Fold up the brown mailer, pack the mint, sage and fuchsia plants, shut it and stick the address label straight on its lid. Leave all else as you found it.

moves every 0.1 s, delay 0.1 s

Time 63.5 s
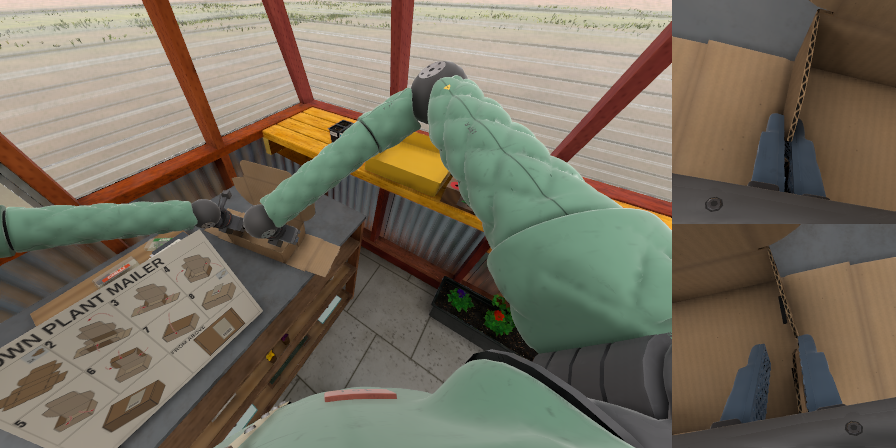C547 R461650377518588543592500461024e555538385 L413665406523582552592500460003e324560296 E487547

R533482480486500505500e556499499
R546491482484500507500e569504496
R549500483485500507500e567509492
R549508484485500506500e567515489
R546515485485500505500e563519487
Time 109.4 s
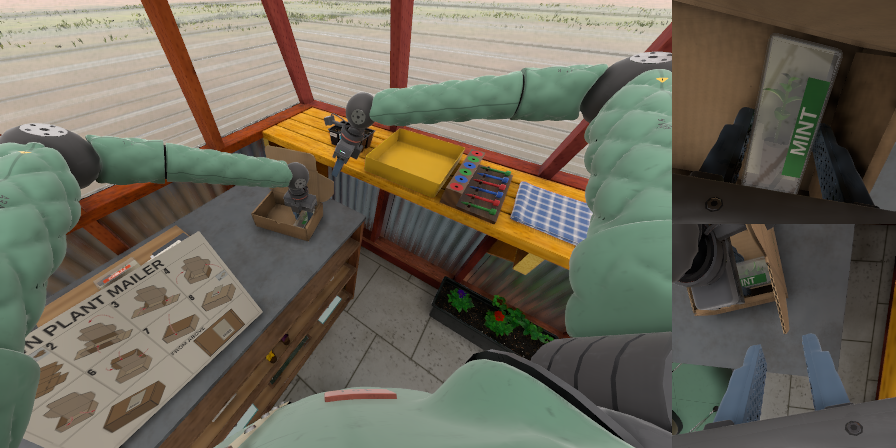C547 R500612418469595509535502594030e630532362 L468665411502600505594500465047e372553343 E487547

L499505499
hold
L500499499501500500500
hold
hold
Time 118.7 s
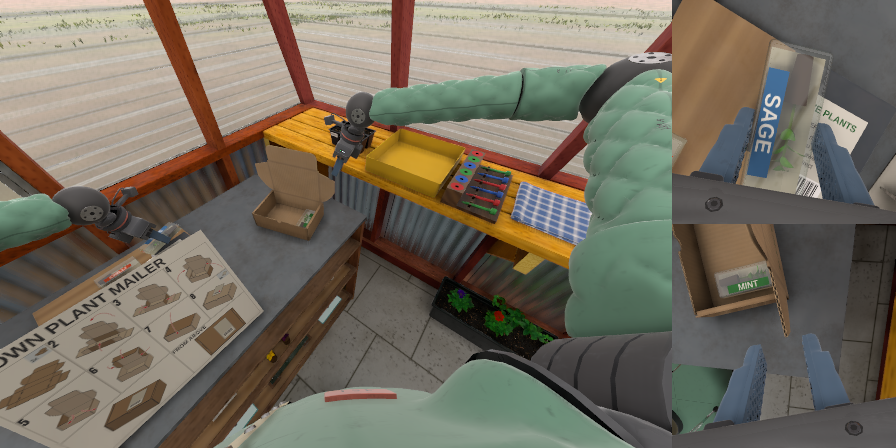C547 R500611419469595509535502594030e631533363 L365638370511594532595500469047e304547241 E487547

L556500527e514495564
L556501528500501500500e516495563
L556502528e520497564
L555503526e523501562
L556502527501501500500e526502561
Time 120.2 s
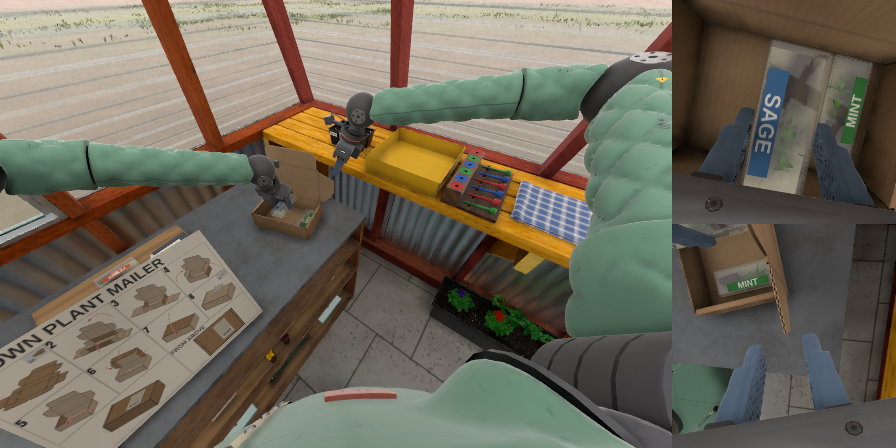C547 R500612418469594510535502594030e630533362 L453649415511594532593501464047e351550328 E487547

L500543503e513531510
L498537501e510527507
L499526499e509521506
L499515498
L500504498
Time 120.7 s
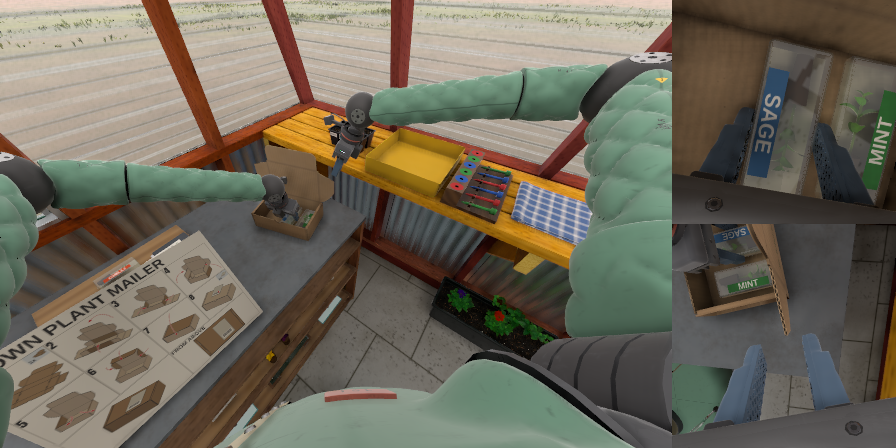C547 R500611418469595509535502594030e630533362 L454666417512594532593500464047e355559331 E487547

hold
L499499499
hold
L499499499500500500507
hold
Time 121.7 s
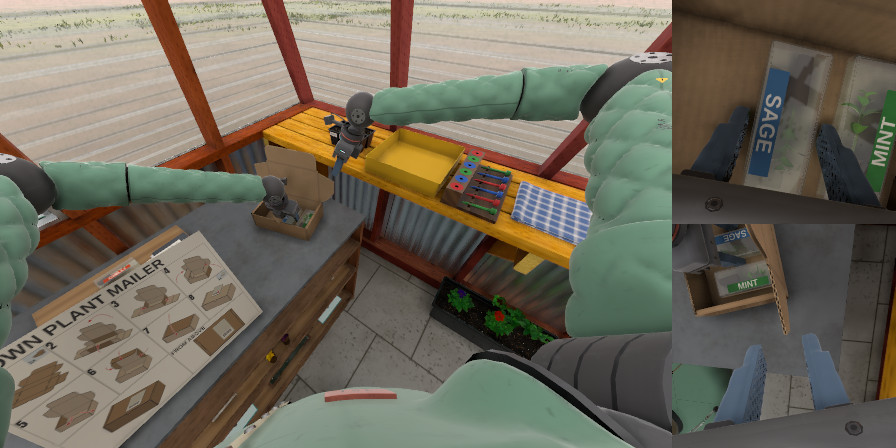C547 R500611418469595509535502594030e630533362 L453663416512594532593500464054e354558330 E487547

L490448489e487473491
Re494504504 L484450482500500499500e481474484
L469468473e470486472
L455481467500501500500e465492464
L449493462499502500500e462497458
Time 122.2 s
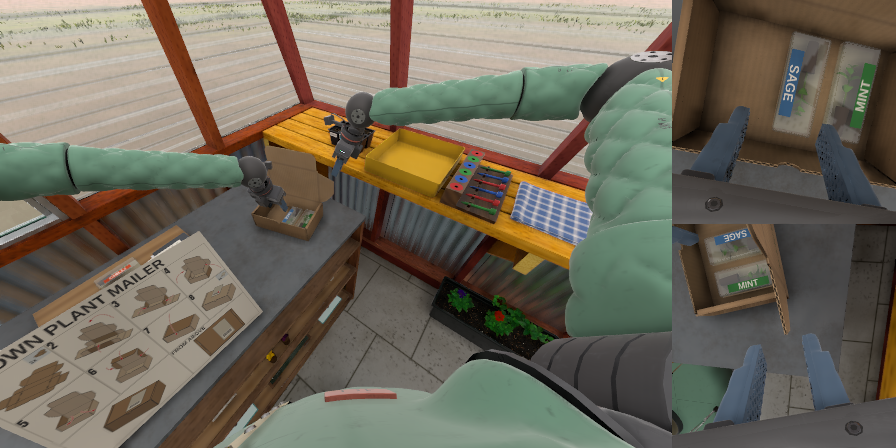C547 R500612418469594510535502594030e630533362 L443644407512594532593500464054e343547321 E487547

L450497461e464501456
L450495461500501500500e465499453
L452499460500501500522e468503451
L452498458e469501447
L453499457499501500500e472503446
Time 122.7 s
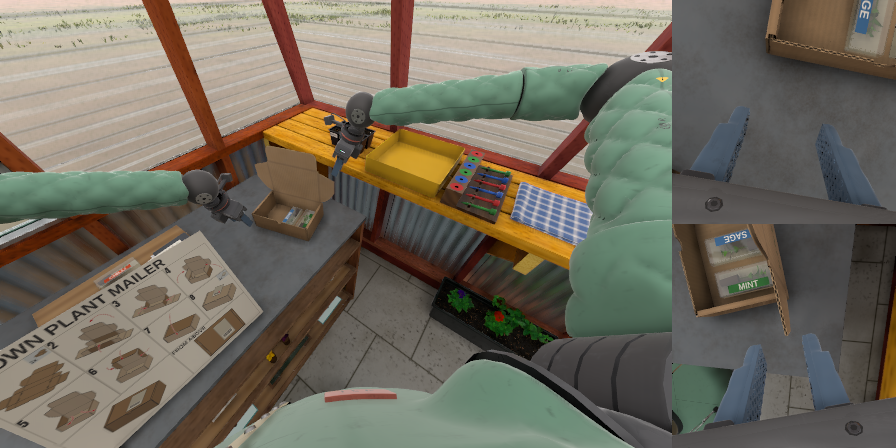C547 R500611418469595509535502594030e631531362 L416642387513594532593500462054e322543294 E487547

L454496458e476502446
L454499456e478503443
L456499455
L457498454
L458499453500501500500
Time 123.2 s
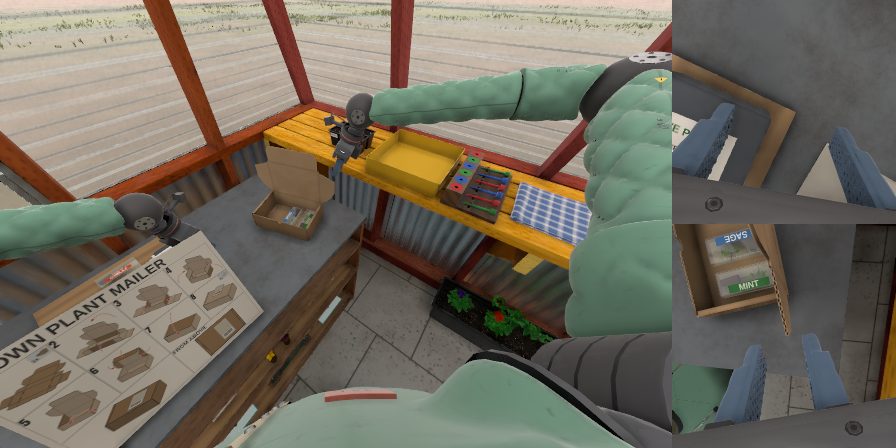C547 R500612419469595510535502594030e631533363 L391642364514594531592499461076e308546260 E487547

L459499454
L460500454
L459500453
L460500452
L460501453
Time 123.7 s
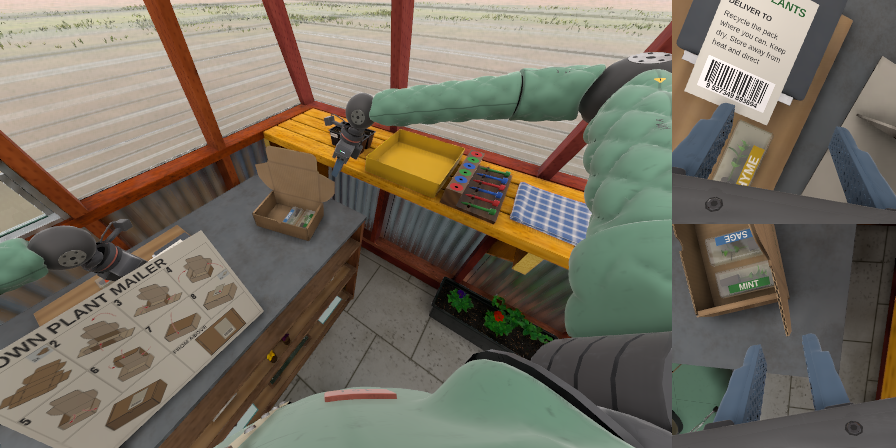C546 R500612419469595510535502594030e631533363 L366643337514594532592499460076e304554211 E487547

L460501453500501501500e513513436
L460501452e516514437
L461502453e519514441
L461503453499500500500e521512446
L461503453e523511448
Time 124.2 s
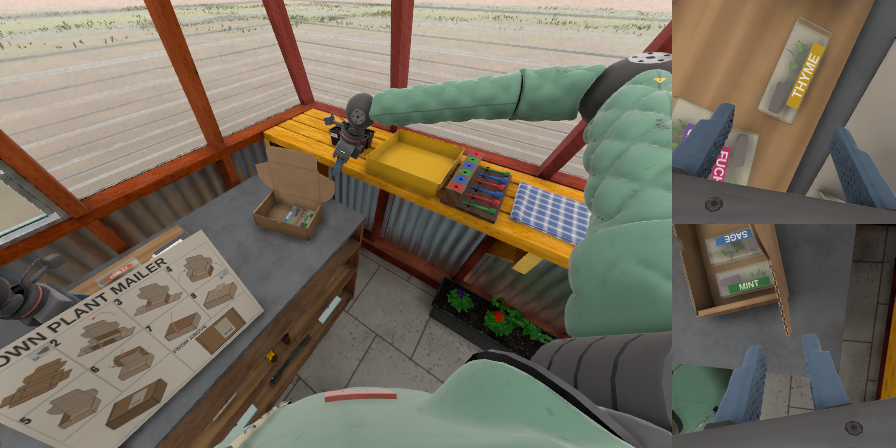C546 R500611420469595510535502594030e631533364 L346644315514594532591500459076e312560180 E487547

L460504452
L461507453500501500500
L463508456e521503466
L477505473500501501500e512505482
Le502503497
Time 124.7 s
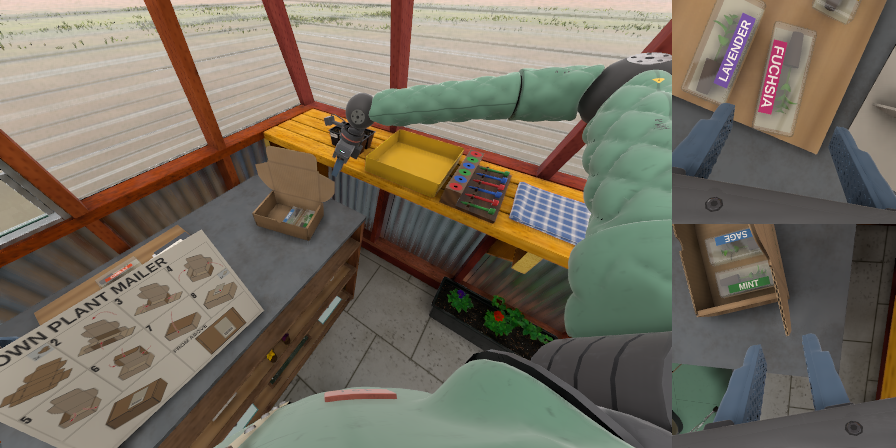C546 R500611420469595510535502594030e631533364 L325648291515594531591499458076e326564153 E487547

hold
hold
hold
hold
L508508513500500500485
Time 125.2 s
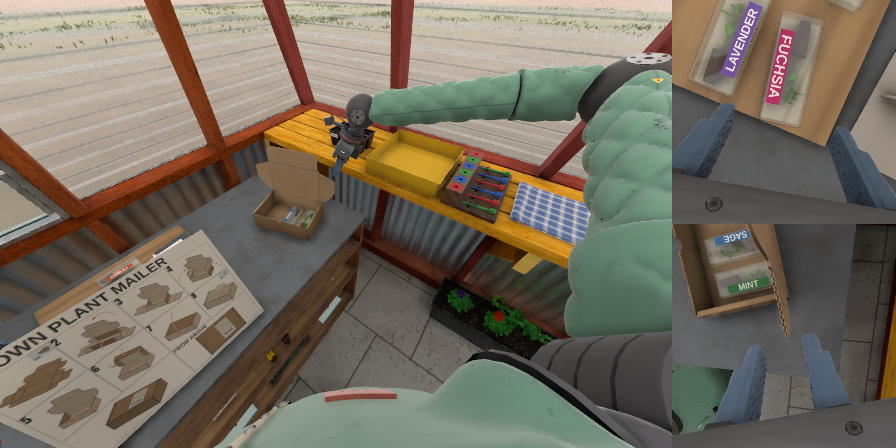C546 R500612420469595509535502594030e631533364 L324648290514594531591500458076e327565151 E487547

L515519527
L514527528
L510531519
L505527508
L503520501e489491520
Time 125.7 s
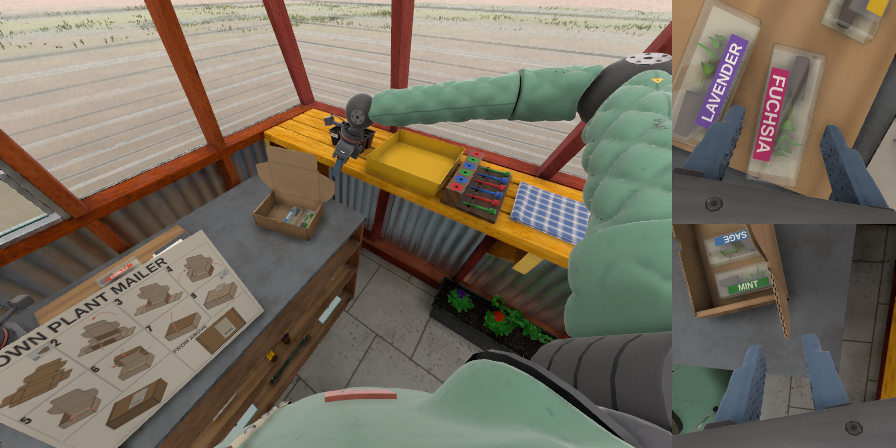C546 R500612420469595509535502594030e631533364 L330663301515594530591499458061e317562167 E487547

L502509498e493493513
Le495497511
hold
L500499500500500500490
L500498500
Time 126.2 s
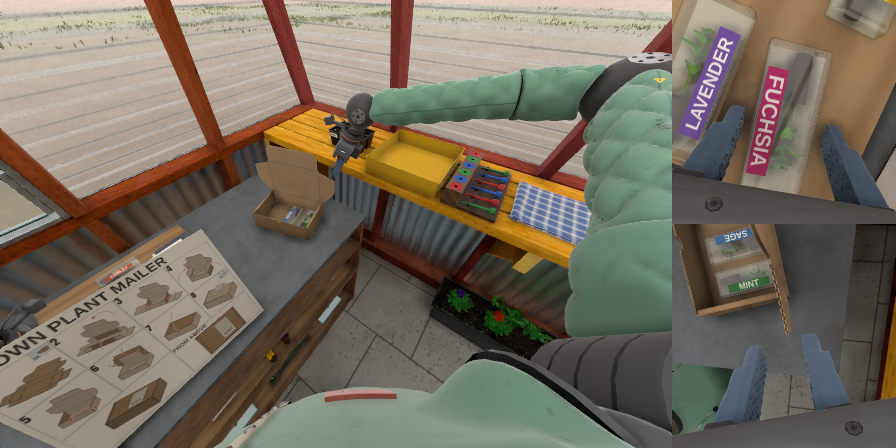C546 R500611420469595509535502594030e631533364 L329665301515594531591500458061e316559170 E487547

hold
hold
hold
hold
L501498500500500500497
hold
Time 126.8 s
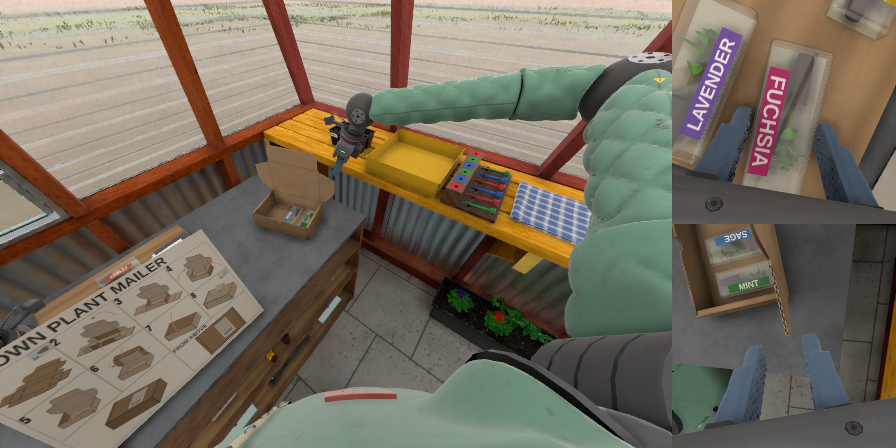C546 R500611420469595510535502594030e631533364 L329665301515594531591500458048e316559170 E487547

L501498499500500500497
L501498499
L501498499500500500497
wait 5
L501489499
L501473499
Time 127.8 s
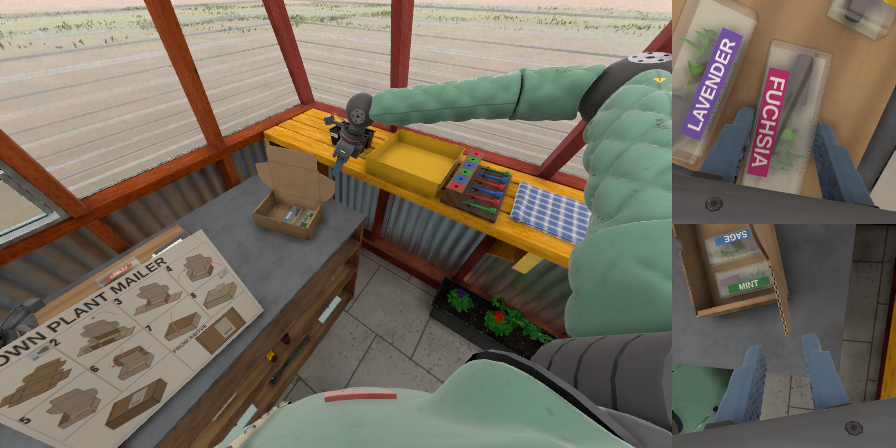C546 R500611420469595509535502594030e631533364 L329664301515594531591499458047e316559169 E487547

L510463508
L525463524501498500500e491499520
L536468538e483499537
L540473543500498500500e480498549
L542476544e479494557
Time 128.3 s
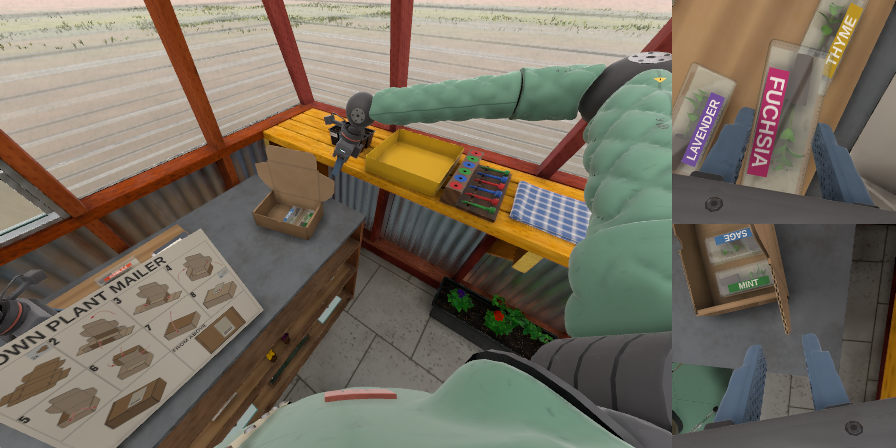C546 R500611420469595509535502594030e631533364 L340647313514594532592500460047e314558174 E487547

L542480543e480490562
L544484543500499500500
L544485545
L543490545
L545493547501500500500
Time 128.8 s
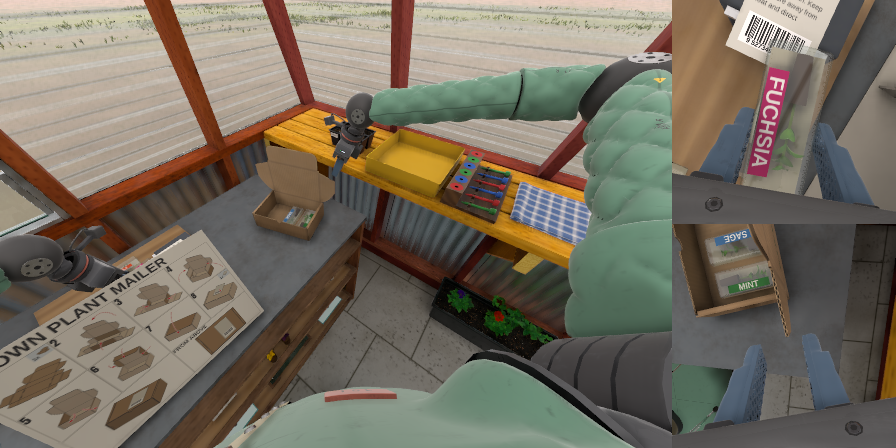C546 R500611420469595510535502594030e631533364 L366639339513594531592500462047e304554213 E487547

Re496502503 L544496547e497487582
L543498546e502487581
L543499546e508489582
L544502546500499500500e513493582
L544502547e517497579
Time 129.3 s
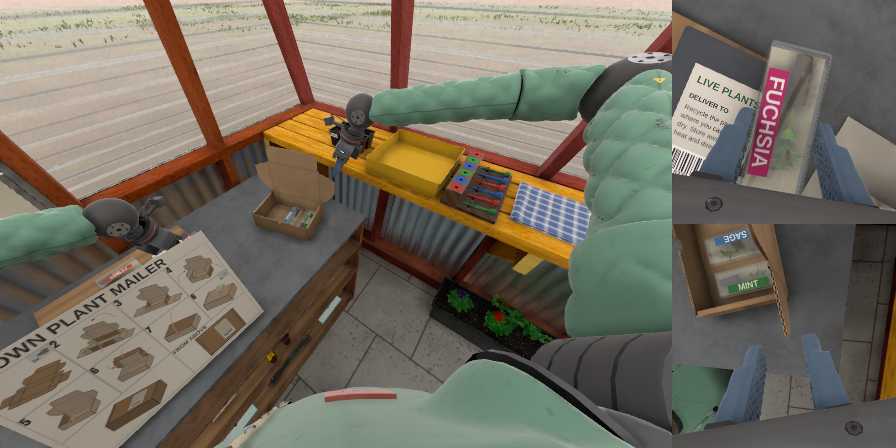C547 R500612419469595509535502594030e631533363 L389640364513594532593500462047e306548254 E487547

L543503547e522499577
L542503546e525498572
L543503546e529501570
L542503545e532504566
L541502546e533504561
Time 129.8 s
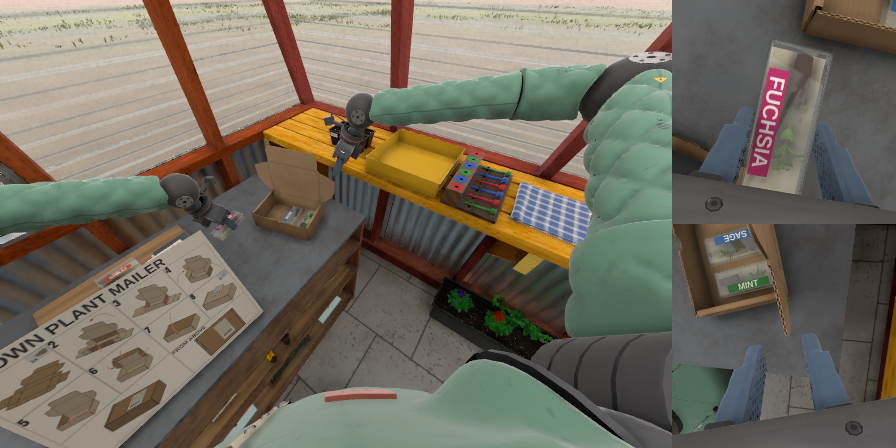C547 R500611419469595509535502594030e631532363 L410642388513594531593500463047e316547283 E487547

L542502546501499500500e537506560
L543503547e540509558
L542503547500499500500e542508555
L542505546500499500500e545511553
L533514537501499500500e539513542
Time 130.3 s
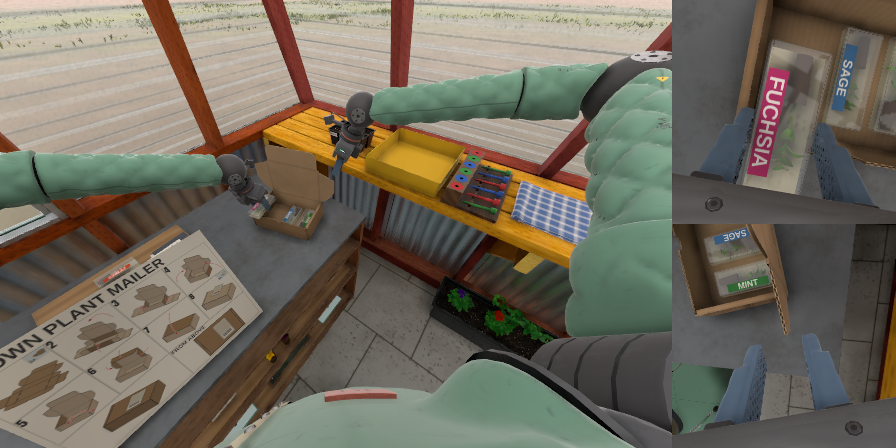C547 R500612418469595509535502594030e630533362 L433645413512594531593500464047e335549313 E487547

Re495508504 L517531520e527524527
L504539508e517529515
L498540502e512527510
L498534499e510523508
L499523498
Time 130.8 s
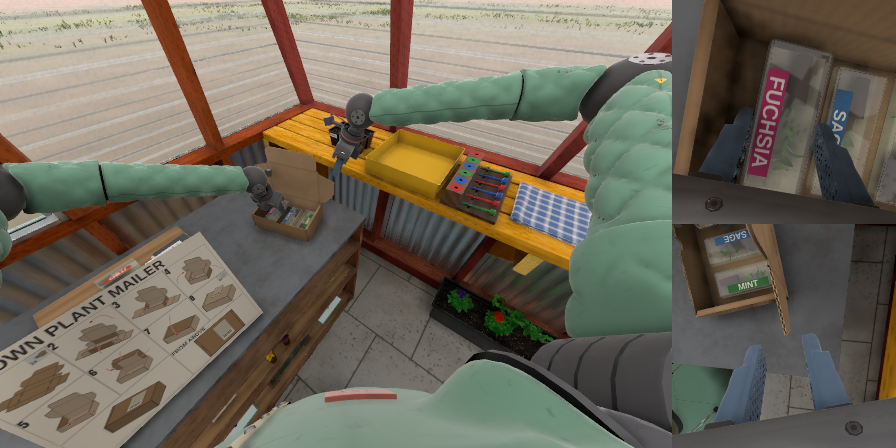C547 R500611418469595510535502594030e630532362 L440662422512594532594500465047e348557325 E487547

L499507500
L499502498
hold
hold
L499499499
hold
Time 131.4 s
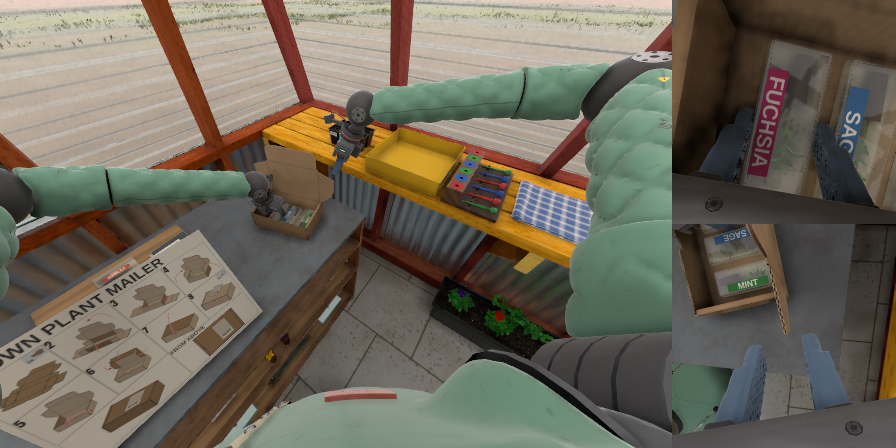C547 R500610418469595509535502594030e631532362 L440666422512594532594500465047e348560326 E487547

R499499499 L499499499500500500507
R499501499
R498503499 L499495499
R498505499 L498478497
R498505498e491502506 L496458495e495482495
R498504498e492500506 L491448489e489475490
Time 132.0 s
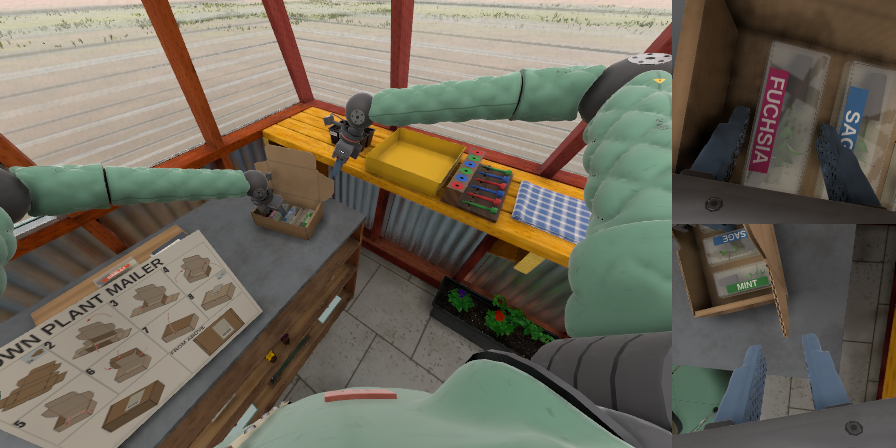C547 R500612418469595509535502594030e630533362 L439663421512594532594500465054e347559325 E487547

R498504498e492504506 L486450486500502500500e484477487
R498506498e492508506 L483459495500512499500e487485487
R498505499500501500500e491507506 L481465508500523499497
R498502500e493505505 L479471518500528498500
L477474521500529498500
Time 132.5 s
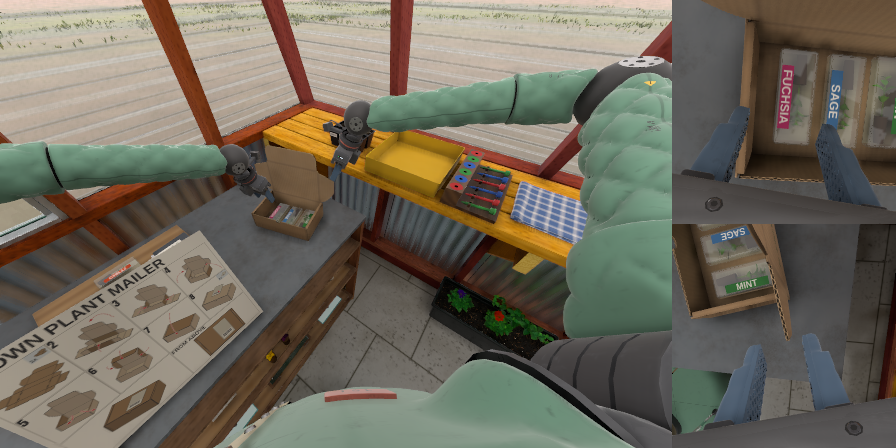C547 R499616419469595510535502594030e629534364 L432640420518594530586500449054e339547317 E487547

L476475522501529499497
L476476522501529499500
L477477523501530499497
L479479524501530499500e518511520
L484482525501530499497
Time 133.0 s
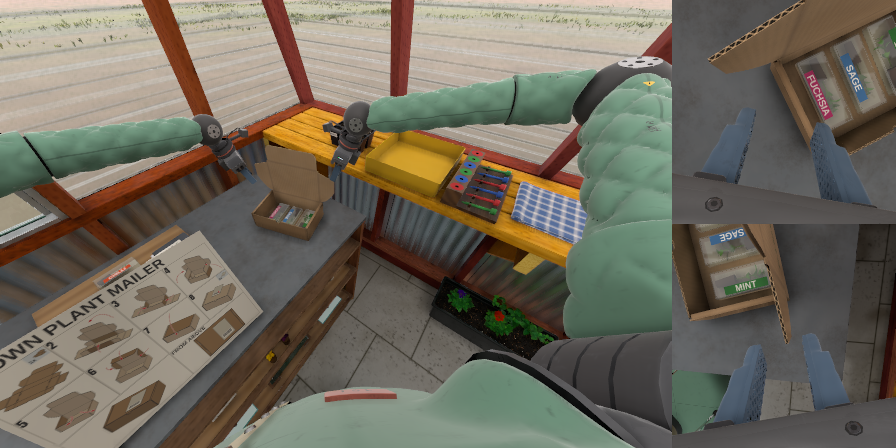C547 R499617418469595510536502593030e629534363 L419626434535593514542498409045e340551318 E487547

L489482526501530499500
L498486524500530499497
L505488521500531499500e545509539
L509492515501531499497e545506536
L509495510501528499500
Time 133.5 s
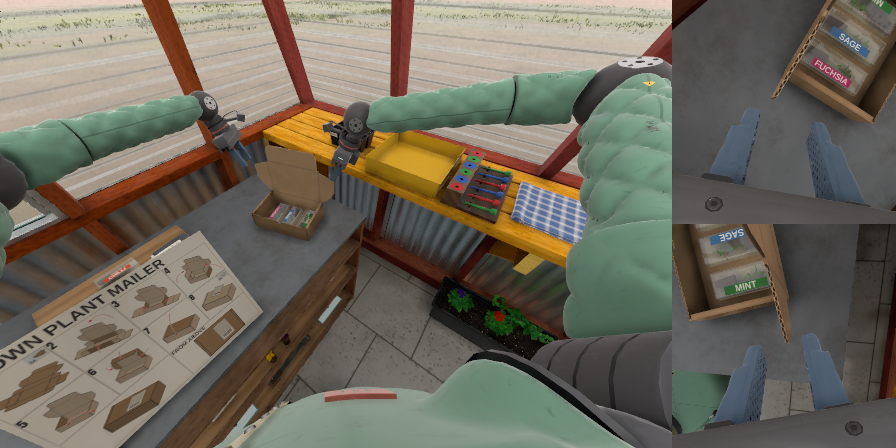C547 R499617418469595510536502593030e629534363 L416619447539592492486497401036e356553332 E487547

L506497503501518499497
L501499499
L498499498500501500497
L499499498500500500500
L500499499
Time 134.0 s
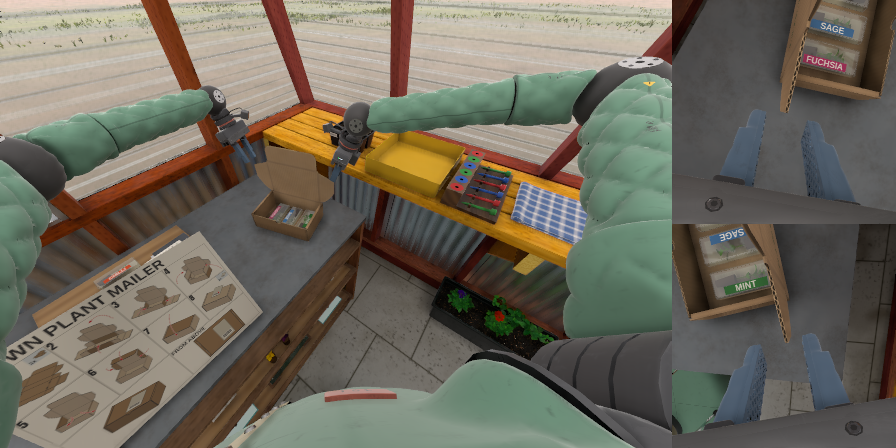C547 R499617418469594510536502593030e629534363 L418619449538591484464498407030e360555335 E487547

Le513495509
Le514487511
R500498499e492504505 Le515484510
Re493505505 Le516485510
Le517486511
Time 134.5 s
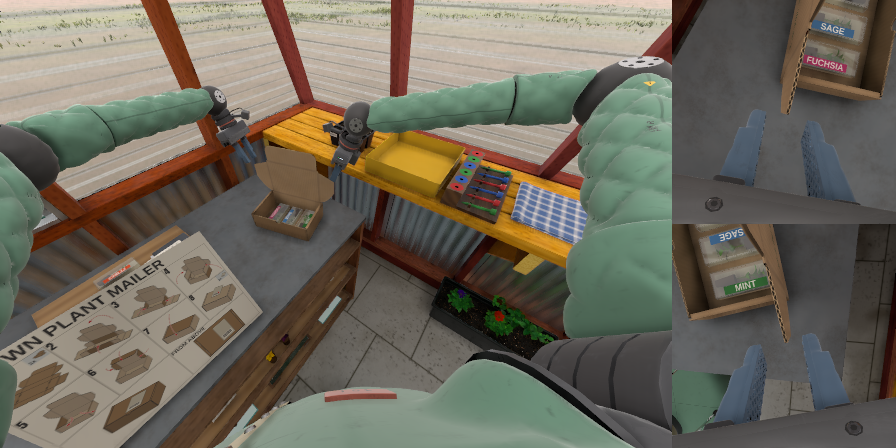C547 R499617418469595510536502593030e629534363 L418619449538591484465498407030e362548336 E487547

hold
hold
hold
hold
hold
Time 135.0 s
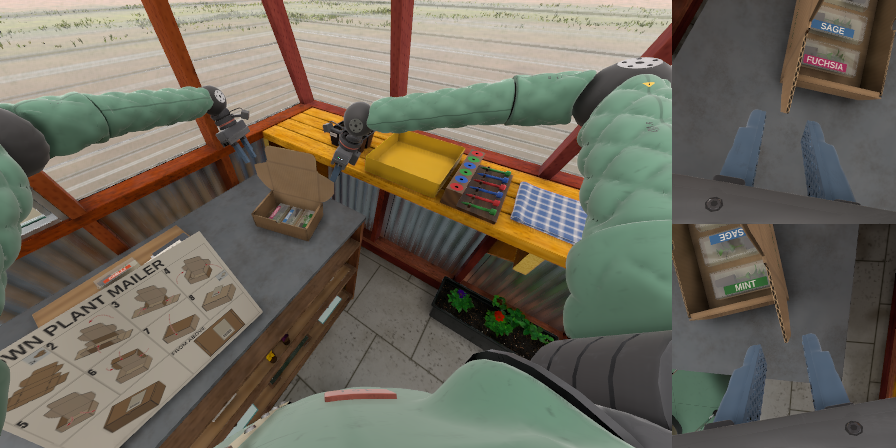C547 R499617418469594510536502593030e629535363 L418619449538591484465498406030e363542336 E487547

hold
R497508500501500499496 L504508496500500500496
R494519502501499499490 L508518495500500501490e514515510
R492524503 L510524495e514517509
R492521502500500500494 L509521495500500500494e512518508
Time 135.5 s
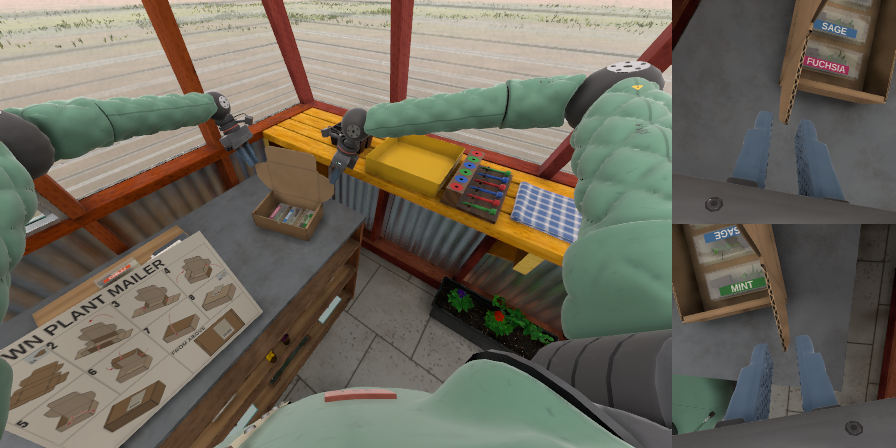C547 R497622419470595510535501594020e627536364 L420624448537592484464498407020e363544337 E487547

R493513500 L506516495e511516507
R497506499 L503508496
R499501498
hold
hold
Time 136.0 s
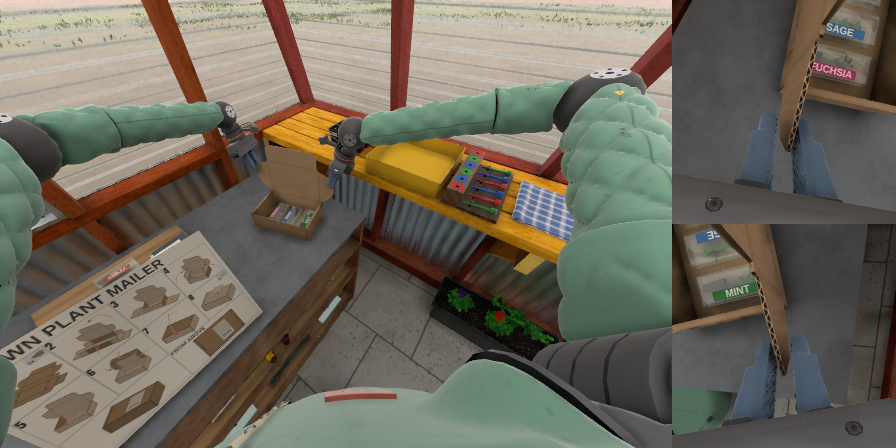C547 R495628419469595510535501594014e625539366 L423630447537591484464498407014e364546337 E487547

R499499499500500500486 L499499499501500500486
hold
hold
hold
hold
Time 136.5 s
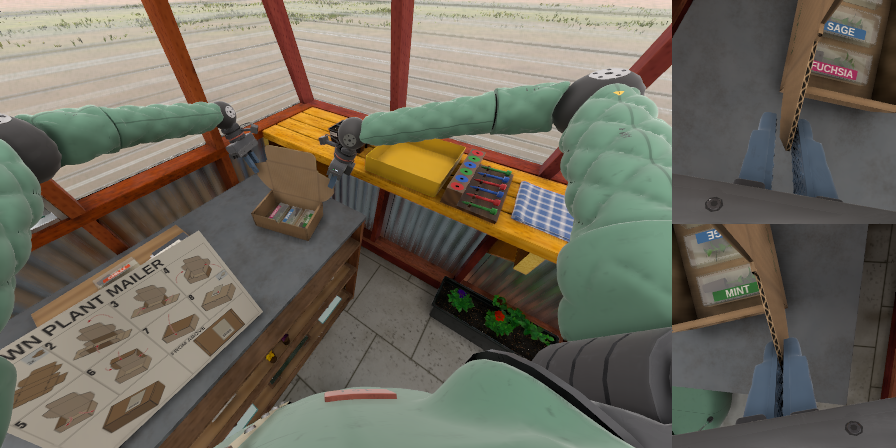C547 R495628420469595510535501594002e624539366 L423630447537592485464499407014e364546337 E487547

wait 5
L498498498
hold
L498499498
hold
hold
R497498493500516500500 L497498491500484500500
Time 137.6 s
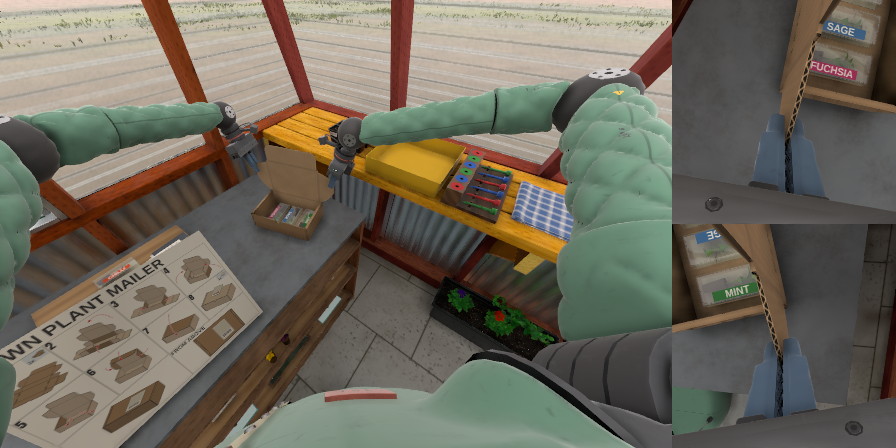C547 R495628420469595510535501594002e624539366 L423630447537592485465499407002e363546337 E487547

R494498488500531500500e487494507 L496498484500469501500e478494483
R489498485500537499500e480493510 L496498480500462500500e474487480
R488498487500537499500e476496512 L498498481500463500500e481485484
R488499489499537499500e471499514 L502499482500463501500e487482487
R488499492499537499500e467501515 L506499483500464501500e494476491
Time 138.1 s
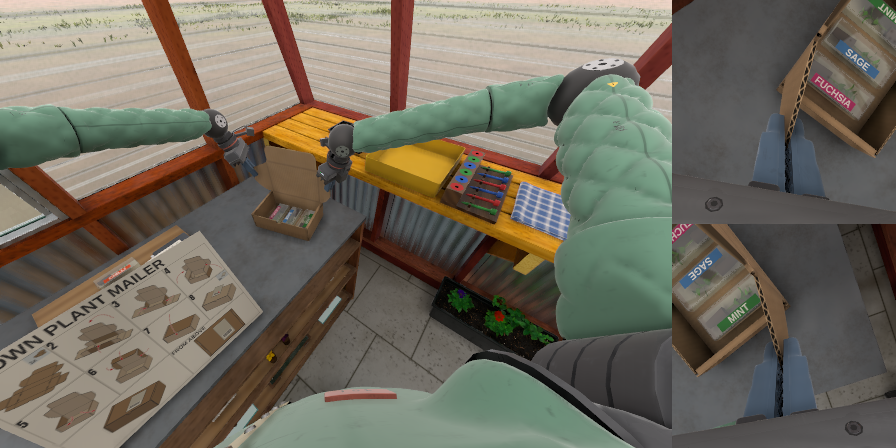C547 R492628415479595524576501565002e620536369 L422630440540592505515499401002e350538327 E487547

R487499494499537499500e463501516 L508498484500464501500e502471497
R486499495499535499500e462502516 L509498486500465501500e512466503
R486499496499533499500e462504515 L511498487500467501500e522463509
R487499498499531499500e464506513 L512498489499469501500e531461514
R488499500499531499500e466505512 L513498491499470501500
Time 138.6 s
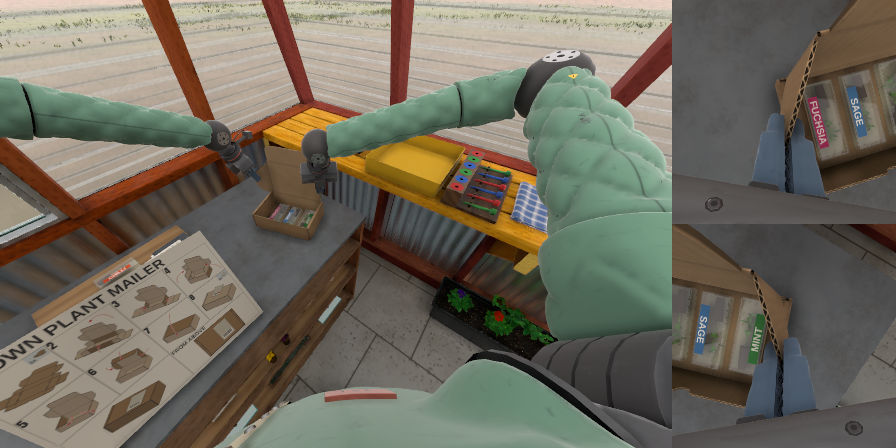C547 R484628413501595531600500498002e601534377 L427630432525592530577500436002e355512323 E487547

R488499502500530500500e465506511 L514499493500470501500
R489500501501527499500 L513499493501473501500
R492501497505517498500 L507502492505482499500e529484512
R495503492510505497500 L500504491509494497500e498506502
R495504488512500495500 L496506488511499496500e476522496
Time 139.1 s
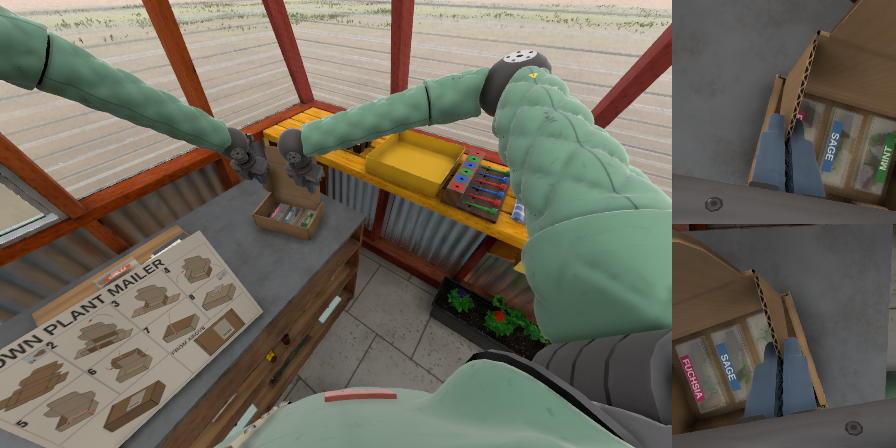C547 R479628413515594530590500456002e589535380 L431630429511590541597500474002e372494327 E487547

R494505487513500495500 L495508487511500495500e459540491
R494507488514501494500 L496510487512500495500e447558485
R496509488515500494500 L496511487514500494500e446569481
R496509489516500493500 L497511488515500494500
R497510489516500493500 L498513489515500494500e462572479
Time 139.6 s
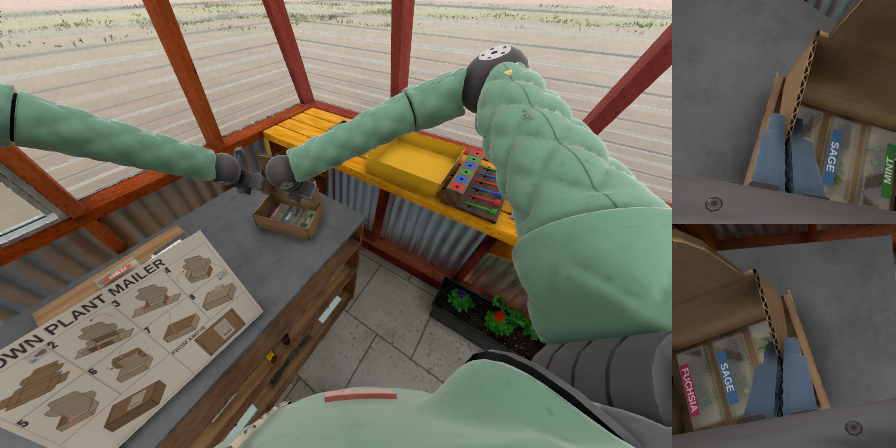C547 R477633407524580555590503456002e576534383 L430635423519574564597497474002e342524315 E487547

R498512489518501493500 L499515490517500494500e469571478
R499514489519500493500e457512504 L499516490518501493500e475571476
R498515490520500493500e453514503 L498517492519500493500e481568479
R498515492520501493500e453517502 L498517493518500493500e488563481
R499511494513501495500 L500513494512500495500e495543489
